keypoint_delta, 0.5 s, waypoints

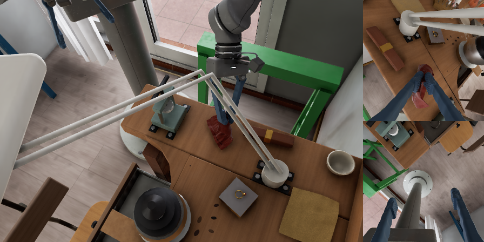R -304 490 553, 0 100 0, -84 0 -54, 124. L 43 659 362, -6 77 -63, -88 -34 -33, 2. Camera 731, -10 87 48, 99 11 0

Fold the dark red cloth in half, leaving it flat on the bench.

R500500500 L500500499505501502497498499
